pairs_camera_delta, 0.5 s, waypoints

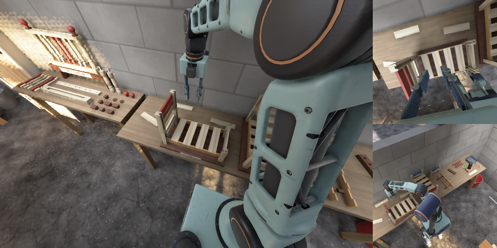R 30 -131 593, 0 61 80, 95 25 -19, 38. Base. Camera 713, 0 -61 -80

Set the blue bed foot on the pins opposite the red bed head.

position x=+198 y=+4 z=+8 rotation rx=+2.7 ry=+1.0 rz=-0.6 | base forward=+0 left=+0 turn_left=+0.0
